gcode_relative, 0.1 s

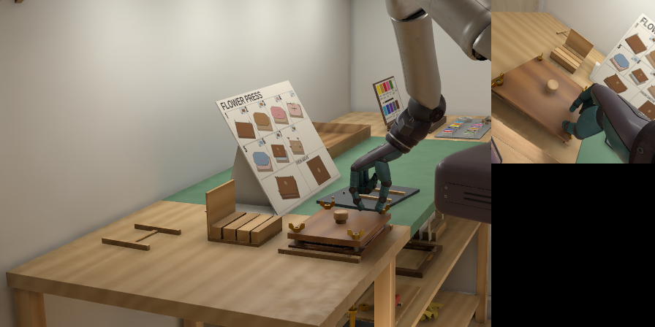R 484 -124 60, -7 12 -99, 89 45 -1, 12, tips 18 26 125, 16 62 125, 6 44 74, -10 40 66, -22 39 60. Base. Camera -477 1111 505, 72 -66 -22, -68 -73 -4

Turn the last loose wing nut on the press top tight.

G91 G1 X-10.0 Y-1.2 Z4.9 A-1.2 B-1.1 C10.0 S3.3
M100 (thumb) -0.9 1.2 -0.2
